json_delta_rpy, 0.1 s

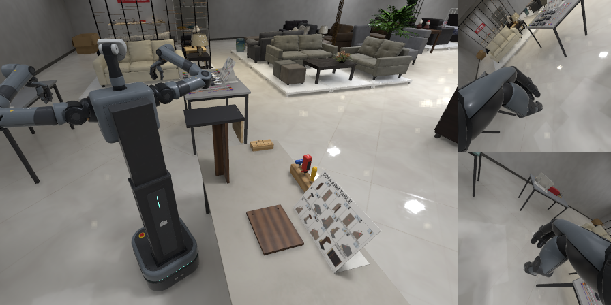R 493 -343 1311, 2 0 -100, 82 57 2, 45, tips 17 16 124, 26 78 125, 6 78 125, -15 78 121. L 490 337 1303, -1 -1 -100, -82 57 0, 11, tips 17 -33 124, 25 -60 125, 6 -60 125, -14 -60 121. Base. Camera -1211 204 1799, 69 -47 -56, -57 -82 -1

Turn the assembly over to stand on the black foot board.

{"base": {"forward": 1.1, "left": 0.0, "turn_left": -0.9}}
